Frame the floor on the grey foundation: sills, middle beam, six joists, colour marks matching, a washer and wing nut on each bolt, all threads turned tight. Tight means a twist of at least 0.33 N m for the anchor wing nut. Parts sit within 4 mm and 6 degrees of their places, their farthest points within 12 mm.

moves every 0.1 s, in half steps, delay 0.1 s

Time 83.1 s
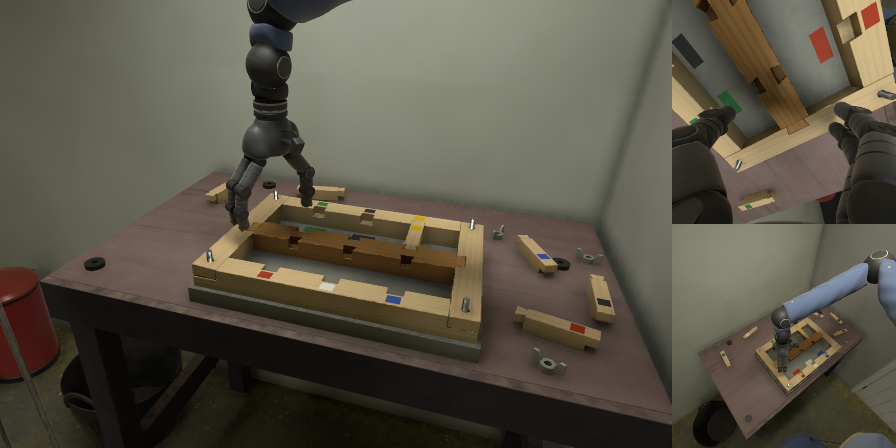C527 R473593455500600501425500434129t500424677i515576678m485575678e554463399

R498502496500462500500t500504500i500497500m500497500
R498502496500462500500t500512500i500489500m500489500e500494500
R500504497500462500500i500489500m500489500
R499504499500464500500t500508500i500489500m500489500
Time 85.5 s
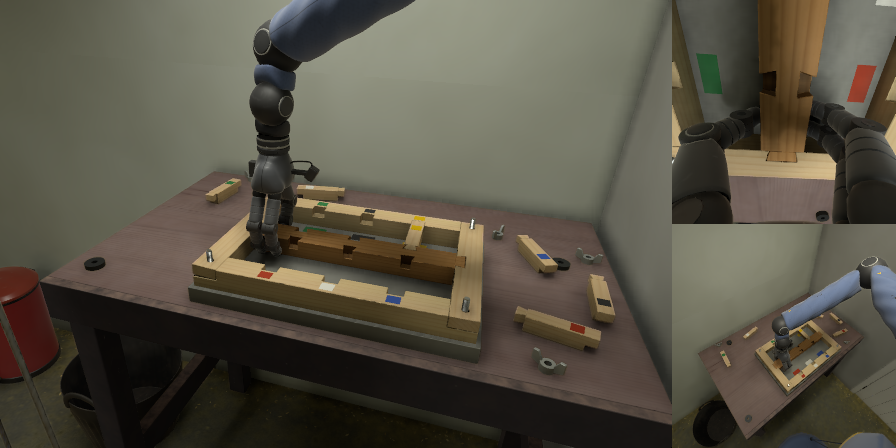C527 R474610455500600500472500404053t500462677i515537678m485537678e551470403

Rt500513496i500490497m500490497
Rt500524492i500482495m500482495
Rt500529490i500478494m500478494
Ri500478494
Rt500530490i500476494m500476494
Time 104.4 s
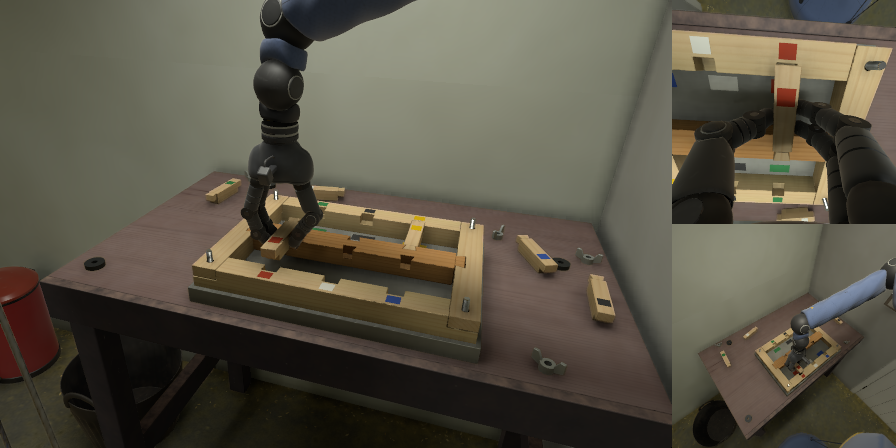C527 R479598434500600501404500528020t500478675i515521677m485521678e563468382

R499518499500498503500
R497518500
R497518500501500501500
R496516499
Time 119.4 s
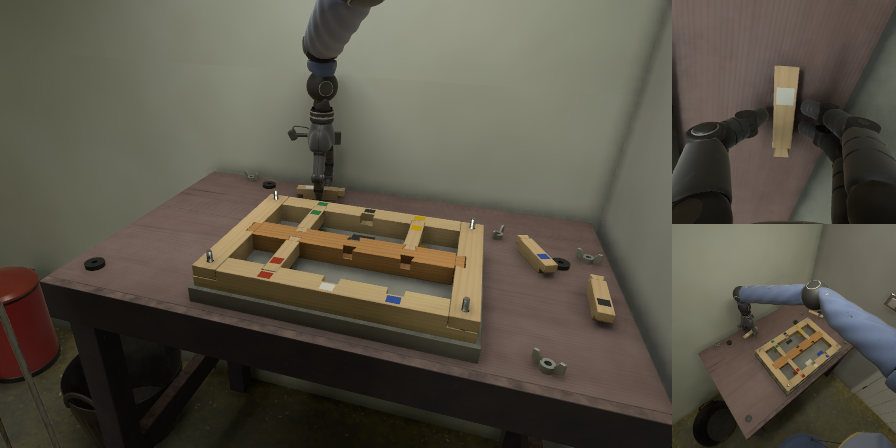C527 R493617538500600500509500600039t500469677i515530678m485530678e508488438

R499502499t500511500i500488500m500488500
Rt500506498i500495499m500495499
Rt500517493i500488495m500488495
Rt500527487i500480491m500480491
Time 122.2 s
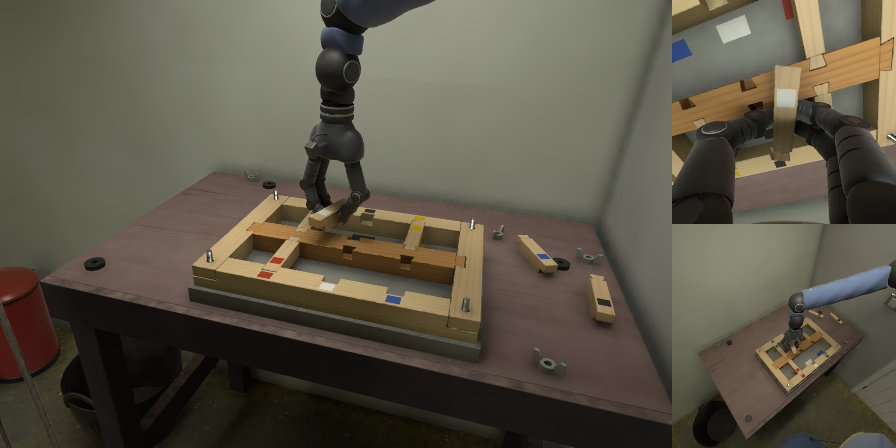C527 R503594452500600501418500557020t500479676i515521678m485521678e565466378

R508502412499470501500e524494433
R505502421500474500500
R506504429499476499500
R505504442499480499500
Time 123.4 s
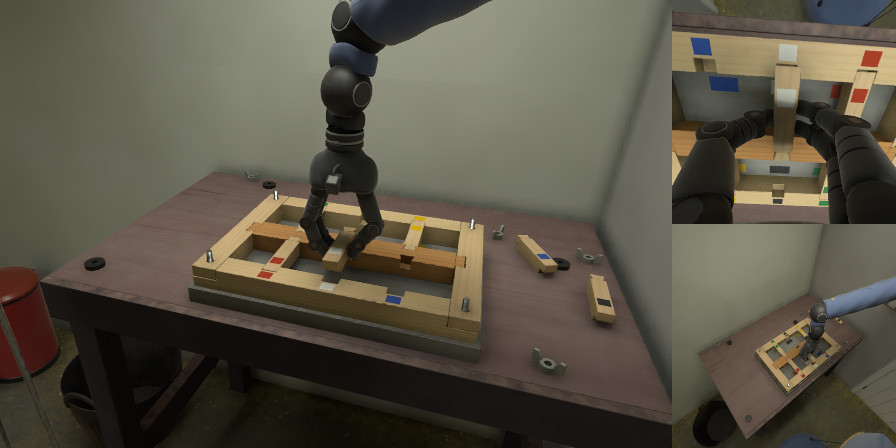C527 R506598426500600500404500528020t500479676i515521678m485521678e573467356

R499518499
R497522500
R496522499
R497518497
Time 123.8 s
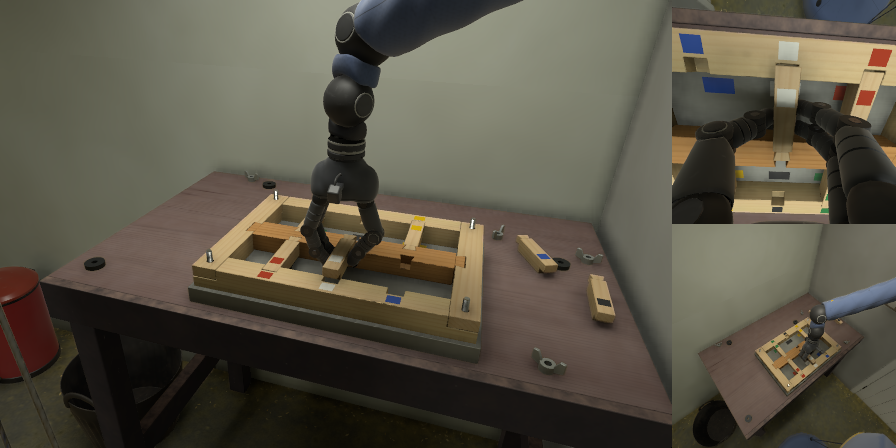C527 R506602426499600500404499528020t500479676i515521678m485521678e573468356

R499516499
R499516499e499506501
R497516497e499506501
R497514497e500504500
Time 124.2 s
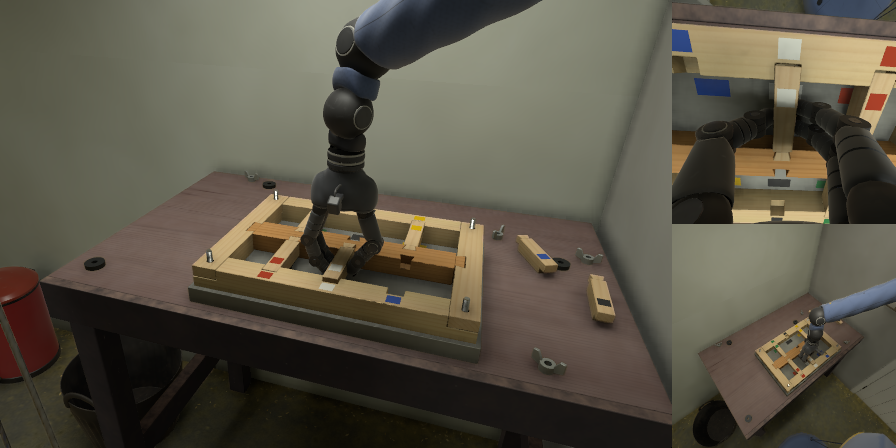C527 R506606426499600500404499528020t500479676i515521678m485521678e572470357

R499508499
hold
hold
R499500499t500521491i500482493m500482493
R499498499t500507497i500494498m500494498
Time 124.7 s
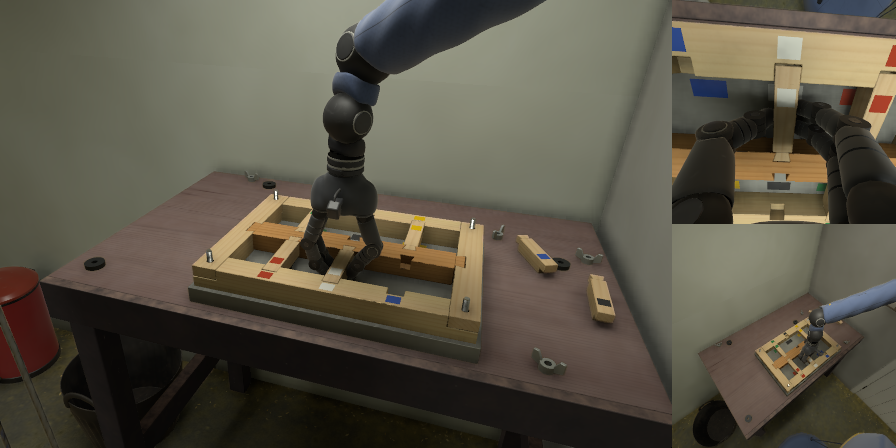C527 R506608426499600500404499528021t500478676i515522678m485522678e572470357

Rt500499500i500501500m500501500
R499496499t500498500i500502500m500502500
R497486497t500497500i500503500m500503500
R499474499t500497500i500504500m500504500
R501450501500498500500t500491500i500508500m500508500
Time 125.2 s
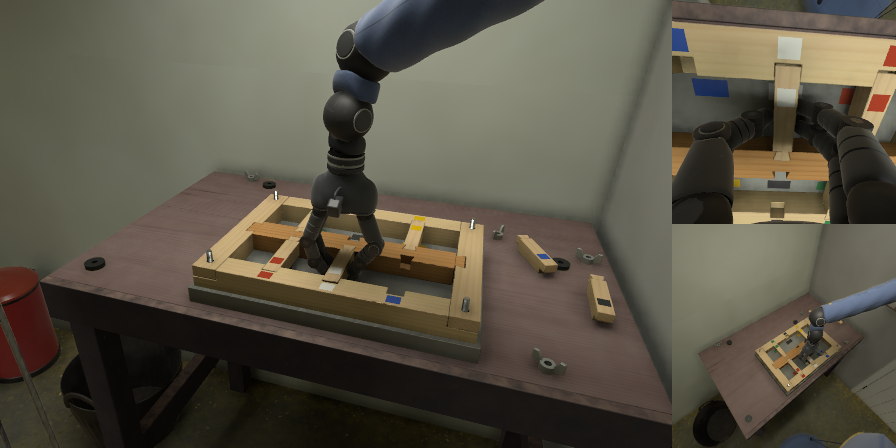C527 R506606426499600500404499528027t500475676i515524678m485524678e572470357

R510430504
R537428516500496500500
R569444526500492500500e509466467
R591466535500490500500
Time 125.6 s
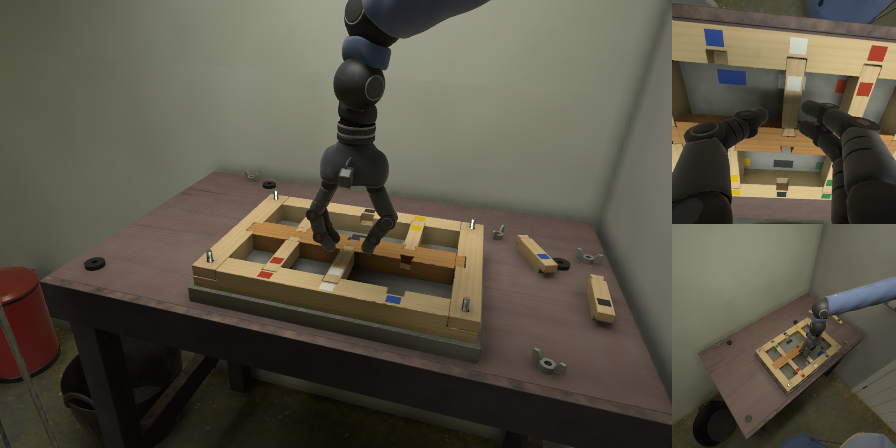C527 R511594428498600500403499526042t500467676i515532678m485532678e574465352

R599484540500490500500
R601496538499490499500
R601496541500488497500
R599496540503488497500
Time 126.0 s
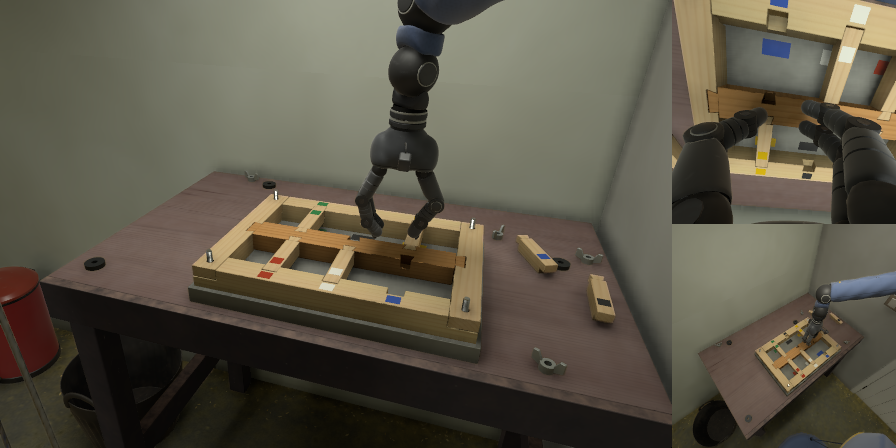C527 R533591436498600499402498518043t500466676i515532678m485532678e575462347

R599496537501488499500e500494500
R602496537501490499500e498494514
R602496540500490497500e495498523
R599498540501488496500e495502526
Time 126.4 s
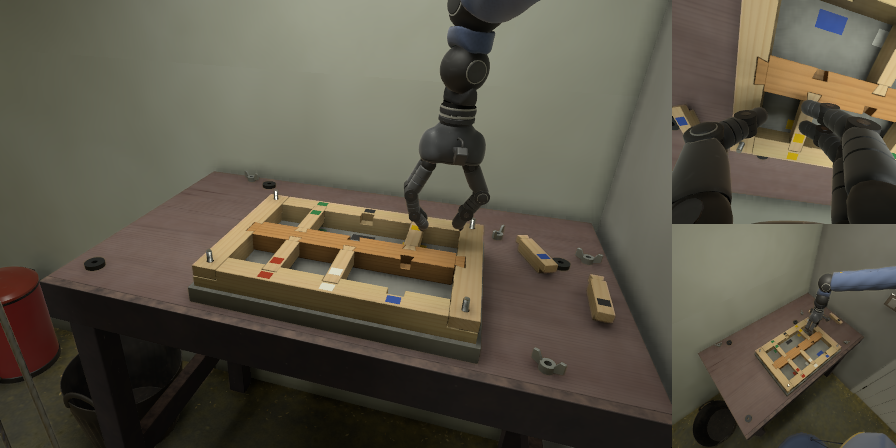C527 R554591444498600500401498510043t500466676i515532678m485532678e575460348

R599498540503488497500e496502531
R601496538501490499500e493502537
R599496537501490499500e490502543
R595502536501490496500e488506549
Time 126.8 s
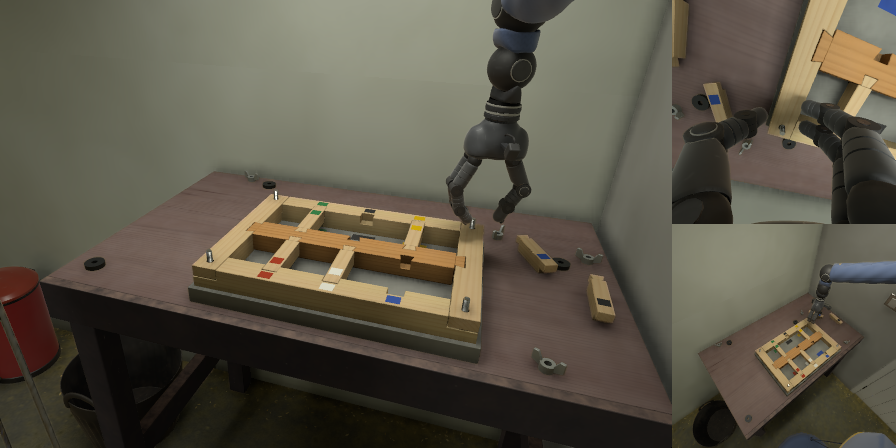C527 R576591453498600500400498502043t500466676i515532678m485532678e574460353

R593508535501490496500
R585512535501490499500
R580520531501490499500
R570532527501492496500
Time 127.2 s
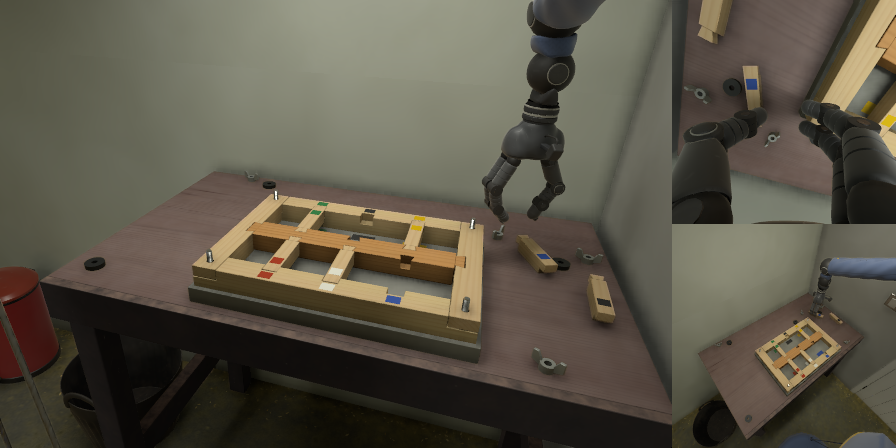C527 R595594461498600500400498494043t500466676i515532678m485532678e571461363

R557542520501494496500
R539546514
R522546509501496499500
R507534504
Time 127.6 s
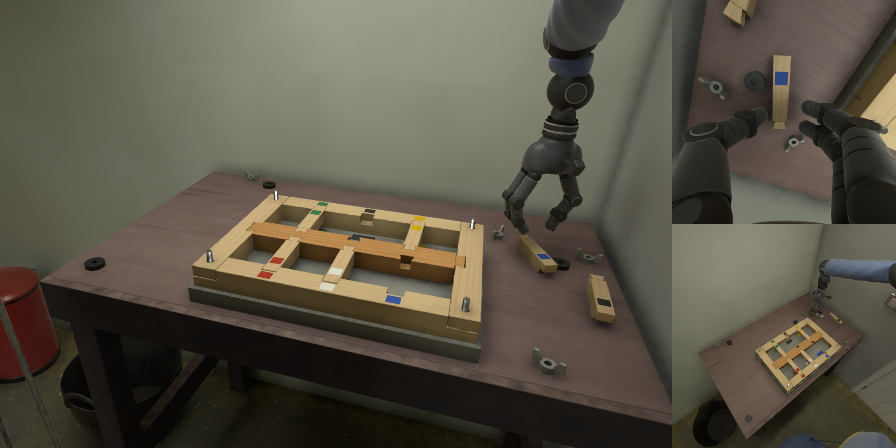C527 R607603465499600500400499490043t500466676i515532678m485532678e567467373

R501522499
hold
hold
R496496499
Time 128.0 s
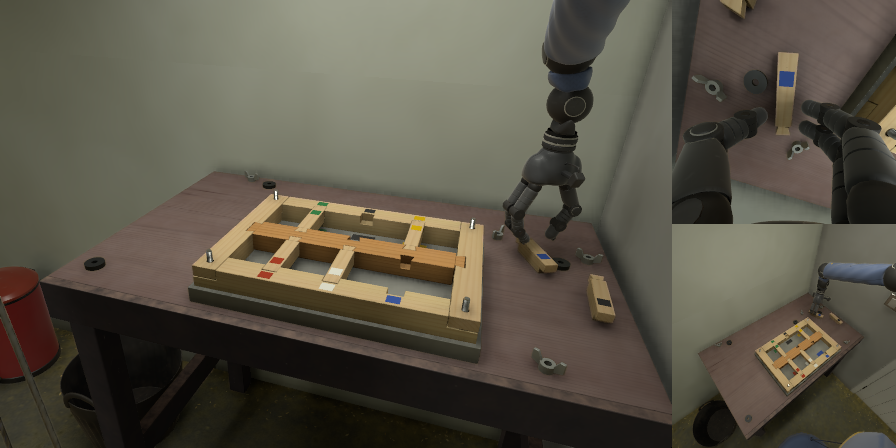C527 R608608465499600500401499489043t500466676i515532678m485532678e565470376

hold
R496500499
R497508497
R497520497
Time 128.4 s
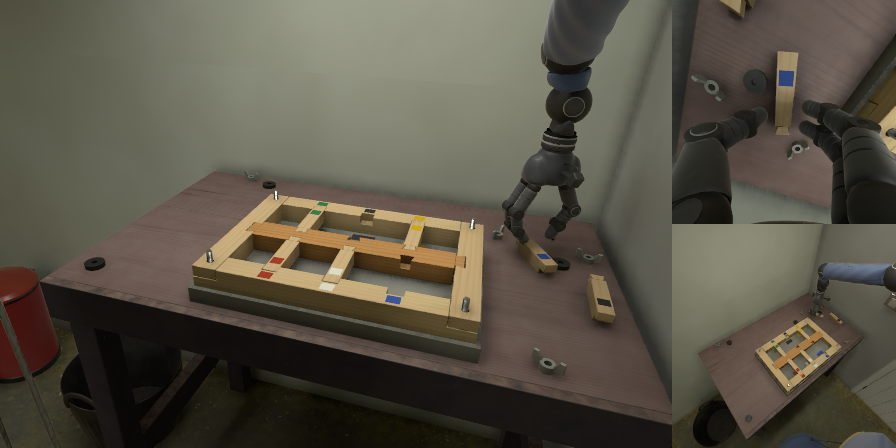C527 R608608465499600500401500489043t500466676i515532678m485532678e565470376

R497534497
R497540497t500503500i500496500m500496500e481528529
R498534496t500511500i500488500m500488500e483526525
R496520499t500511500i500488500m500488500
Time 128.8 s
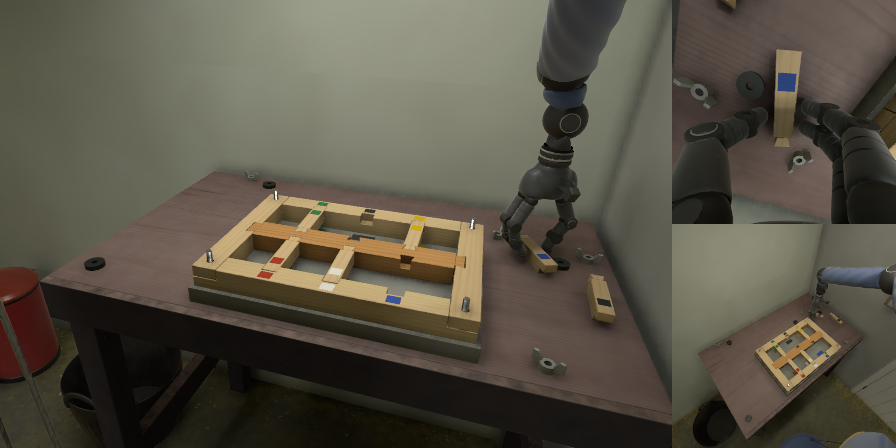C527 R608616465499600500401499489040t500468676i515530678m485530678e564474379

R496508499t500511500i500488500m500488500
Rt500502499i500497499m500497499
Rt500512495i500491496m500491496
Rt500523489i500483492m500483492
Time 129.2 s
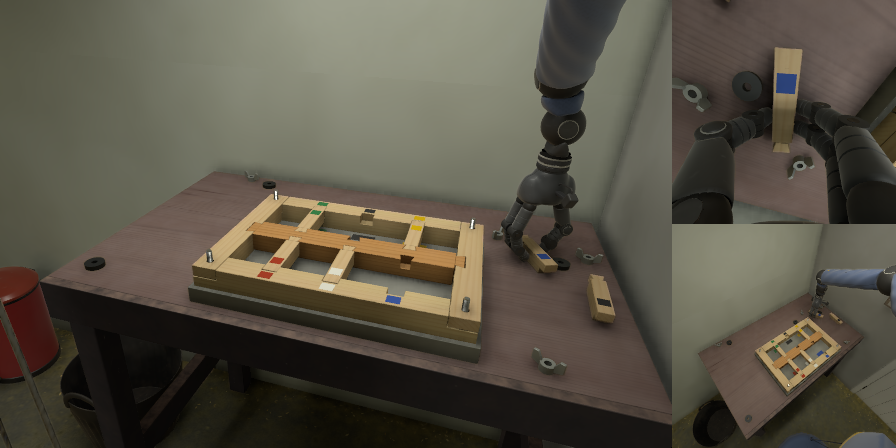C527 R608618465499600500401500489024t500475677i515522678m485522678e563476380

R499494499t500528487i500479491m500479491
R497484497
R496468496t500527488i500479492m500479492
R491442495
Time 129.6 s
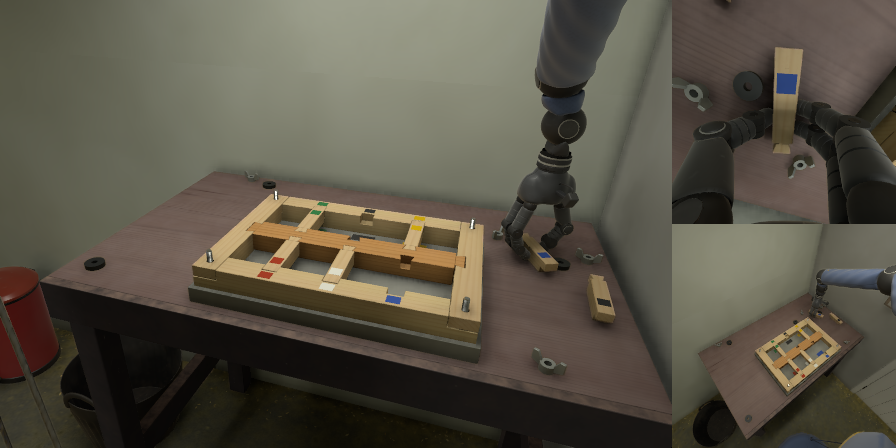C527 R608617465500600500401500489021t500477675i515521677m485521677e563475380

R484420491500502500500
R469408480499506499500
R449406469499508499500
R429420459500510500500
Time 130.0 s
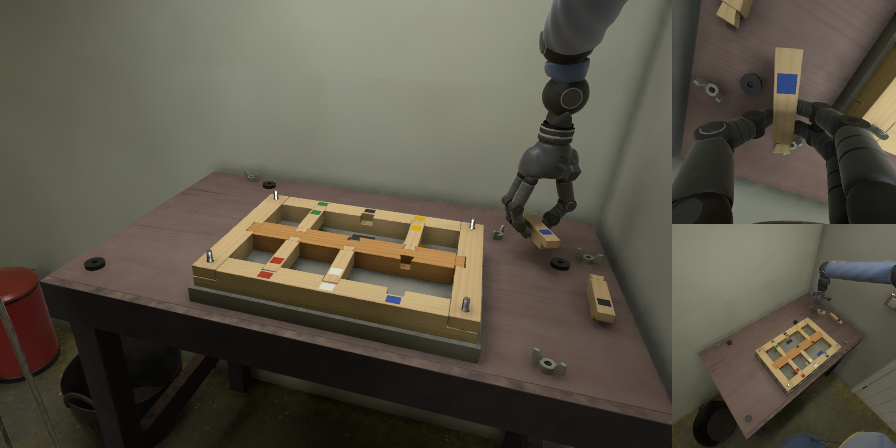C527 R604601463501600501400501492020t500478675i515521677m485521677e568467371

R413438450499512501500e521472433
R403460443497514503500e517484440
R399474442497514503500e513490444
R396488439499514501500e512498446
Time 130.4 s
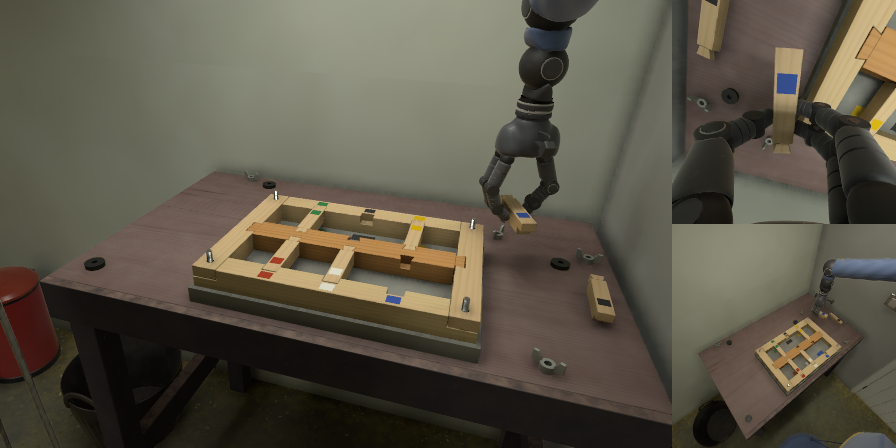C527 R586590453501600501400501501020t500478675i515521677m485521677e573460355

R396494439499514501500
R396498439500516503500
R397498440499516504500
R400500443497514503500
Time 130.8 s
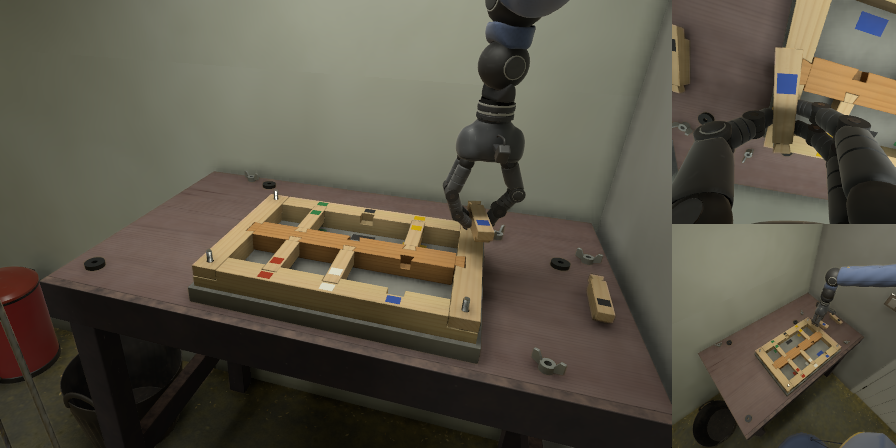C527 R566589441501600501401501512020t500478675i515521677m485521677e576459342

R406502446499514501500
R412506451499512501500
R419508452499512501500e502504483
R428512458499510501500e501500493
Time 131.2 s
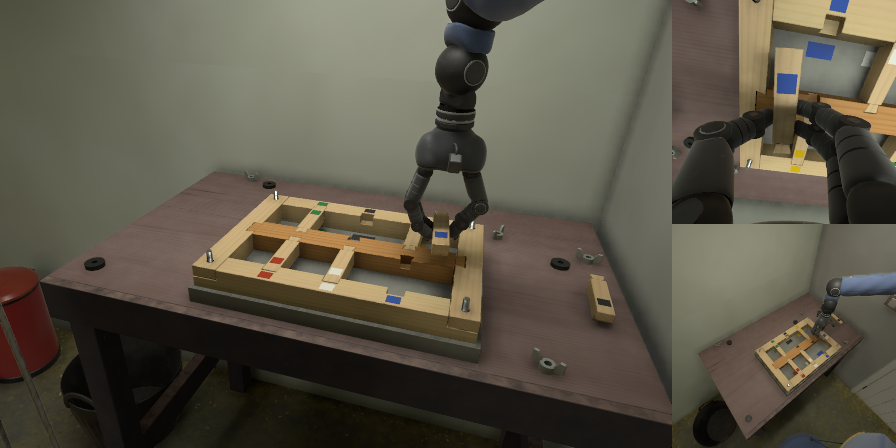C527 R547590430501600501402501521020t500478675i515521677m485521677e577461336

R436514463500510503500
R448520471500508503500
R459524476499506501500
R474522484
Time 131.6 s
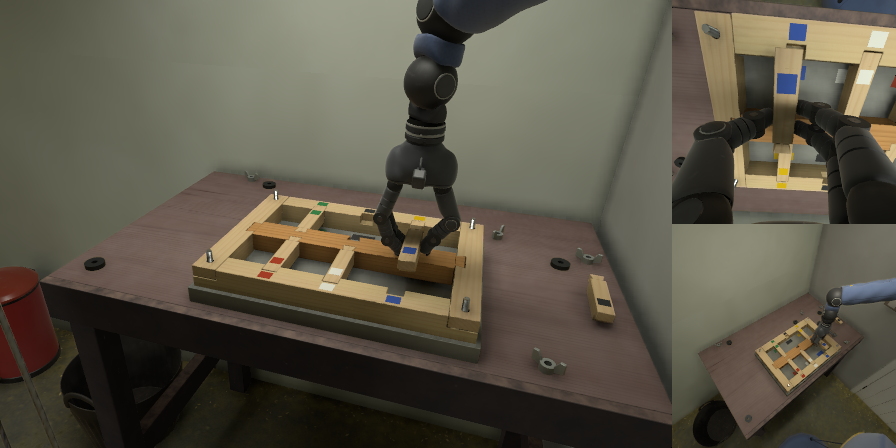C527 R535594423500600501404500527020t500478675i515521677m485521677e577461335

R486518492
hold
hold
R499496499
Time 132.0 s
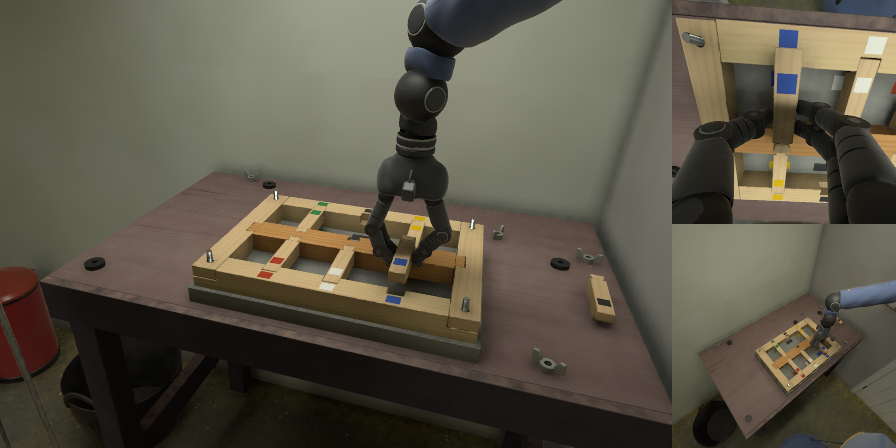C527 R533598422500600500404500528020t500478675i515521677m485521677e576463336

hold
hold
R497502500
R497508500499498501500
R497514500
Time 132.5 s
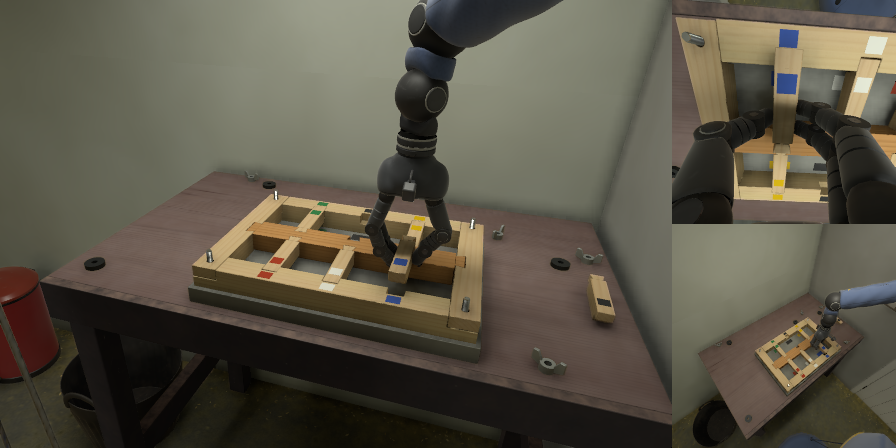C527 R533598422500600500404500528020t500478675i515521677m485521677e576463336

R499516499499500501500
R499518499499500501500
R496516499
R496514499
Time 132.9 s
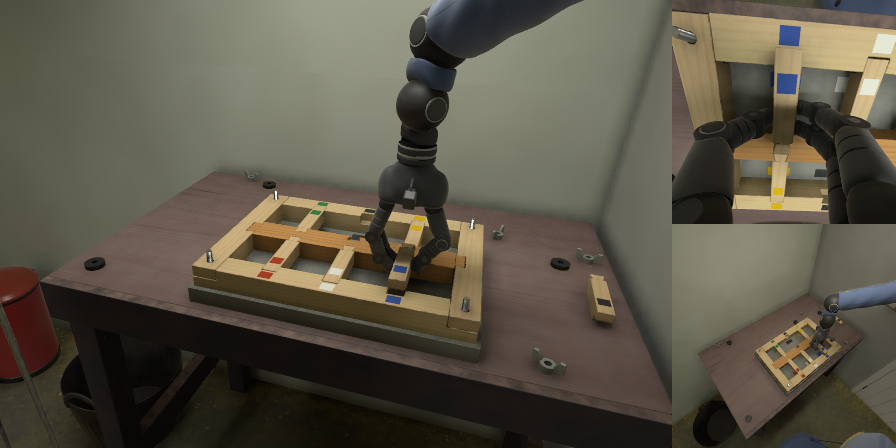C527 R533602422498600499404499527020t500478675i515521677m485521677e576465338

R499512499
R499514499
R497516497
R496516499
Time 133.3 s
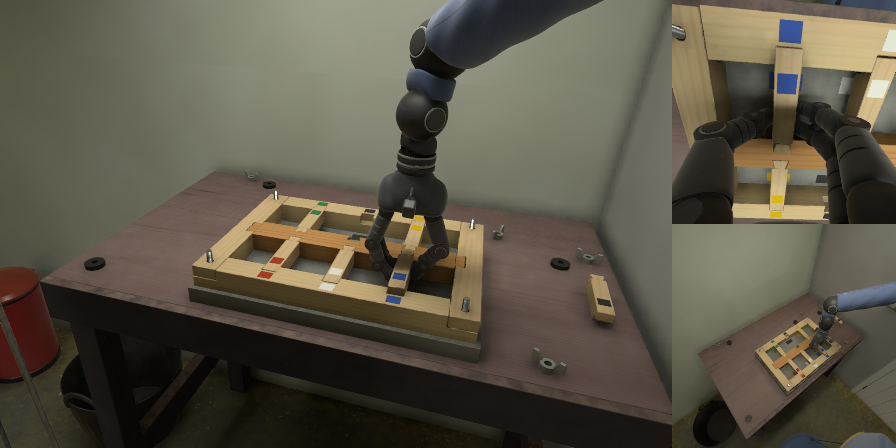C527 R533606422498600499404499527020t500478675i515521677m485521677e576466339

R497510500
R499504499
hold
hold
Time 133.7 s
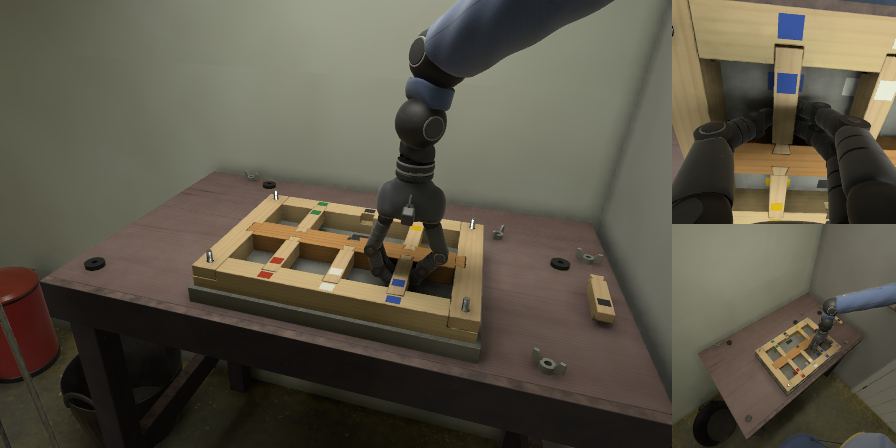C527 R533608422498600499404499527020t500478675i515521677m485521677e576467340

R497500497t500514495i500489496m500489496
R497498497t500501500i500499500m500499500
Rt500499500i500501500m500501500
R497496497t500498500i500503500m500503500
R497488497t500497500i500504500m500504500
R500474497t500492500i500509500m500509500
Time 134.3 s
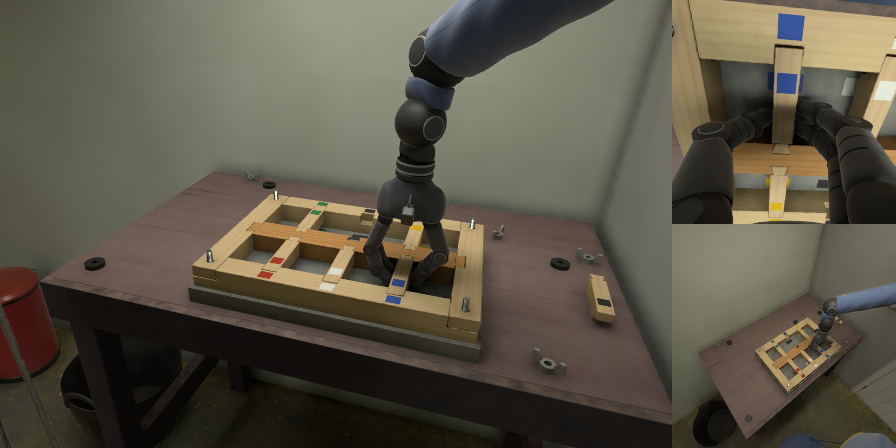C527 R533608422498600499404499527026t500475676i515523678m485523678e576467340

R504450498t500491500e504478484
R514434499500500497500t500494500
R547440500498502496500
R579458500497502494500i500501500m500501500
